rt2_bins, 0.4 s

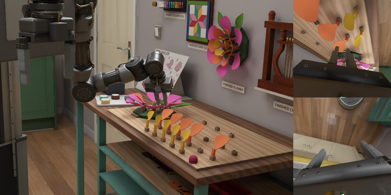R 504 -278 1261, 0 0 -100, 0 100 0, 110. L 212 610 985, -11 46 -88, -94 -35 -7, 22. Base. Camera 1203 -893 1432, -57 79 -23, 81 59 2

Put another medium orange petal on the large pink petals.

0 128 128 128 128 128 128 0 163 104 125 110 127 78 205 128 128 128
